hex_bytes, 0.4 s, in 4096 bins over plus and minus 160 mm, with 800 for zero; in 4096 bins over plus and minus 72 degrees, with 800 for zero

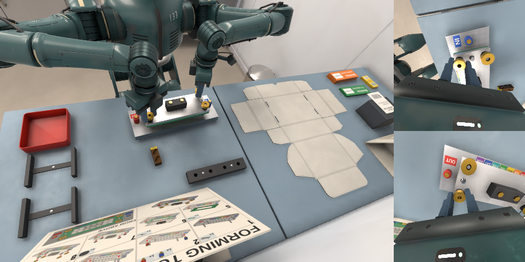R -72 503 374, 1 100 1, 63 -1 77, 27. L 88 502 505, 1 100 0, -5 0 -100, 26. Base. Camera 1440, 13 83 54, 99 -16 0

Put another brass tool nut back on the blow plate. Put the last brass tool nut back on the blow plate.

7FC80A8037F97F4DB0DD27FE806803803806DA4DC0800800800
